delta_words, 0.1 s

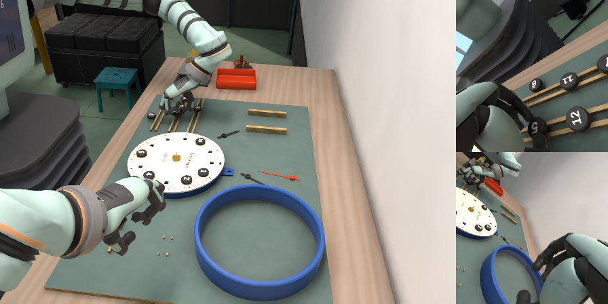R -95 348 302, 18 95 25, 55 -31 78, 17, tips 14 18 90, 14 60 92, 5 37 62. L -120 496 818, 0 100 0, 93 0 38, 10, tips 14 -23 90, 15 -55 91, 5 -37 62. Base. Camera 520, 2 60 80, 100 -3 0

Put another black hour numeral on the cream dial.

R right 0 close 1t499500500i500501500 L left 1 up 28 near 3 tipaway 0 close 10t501491497i502509496m500500497 B500500500
